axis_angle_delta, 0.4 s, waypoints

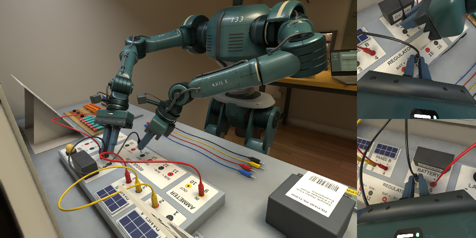R 665 -29 83, 55 30 -78, 49 -87 1, 12. L 571 23 82, 41 -50 -76, -78 -62 -1, 12. Base. Camera 860 531 397, -61 -69 -39, -73 68 -7

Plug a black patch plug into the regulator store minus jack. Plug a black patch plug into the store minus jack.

right position: -0.1 0.2 -0.9; rotation: -0.68 0.03 -0.74 0.6; gripper: 0.0
left position: -0.1 0.1 -0.8; rotation: -0.32 -0.95 0.00 1.6; gripper: 0.0
base: 0.0 -0.1 0.0
